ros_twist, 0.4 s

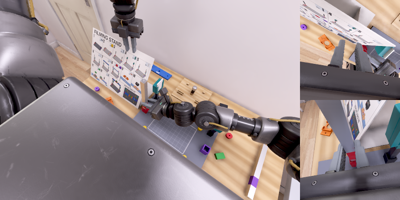R 340 235 100, 1 87 -49, 100 -1 0, 19. L 437 388 278, 1 0 -100, 29 -96 0, 22. Base. Camera 104 39 633, 41 30 -86, 59 -81 0

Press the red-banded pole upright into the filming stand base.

right_twist: {linear: {x: 0.000, y: -0.002, z: -0.016}, angular: {x: 0.00, y: 0.00, z: 0.00}}
right_gripper: {position: 0.000}
left_twist: {linear: {x: 0.000, y: 0.000, z: 0.000}, angular: {x: 0.00, y: 0.00, z: 0.00}}
left_gripper: {position: 0.022}
cmd_vel: {linear: {x: 0.000, y: 0.000}, angular: {z: 0.000}}
